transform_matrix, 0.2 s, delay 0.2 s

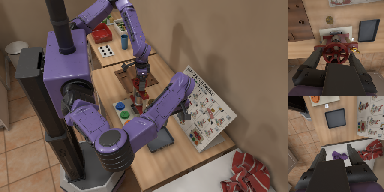R 439 -300 1108, -1 0 -100, 98 21 -1, 70. L 375 14 1043, 0 0 -100, -8 -100 0, 90. Base. Camera 159 -769 1825, 20 64 -74, 97 -24 5
right matrix: -0.206 0.979 -0.006 0.439 0.979 0.206 0.002 -0.300 0.003 -0.006 -1.000 1.108; gripper: 0.070
left matrix: 0.997 -0.075 0.002 0.375 -0.075 -0.997 -0.002 0.014 0.002 0.002 -1.000 1.043; gripper: 0.090
base: 0.000 0.000 0.000

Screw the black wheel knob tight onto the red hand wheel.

left matrix: 0.995 -0.100 0.002 0.374 -0.100 -0.995 -0.002 0.055 0.003 0.002 -1.000 1.089
